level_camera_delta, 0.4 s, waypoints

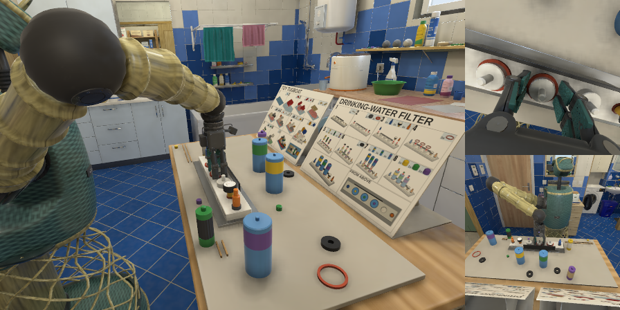R -71 369 795, 0 100 0, 28 0 -96, 54. Base. Camera 431, -2 37 93, 100 5 0

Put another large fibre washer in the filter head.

R500500501500500500520 B500500500
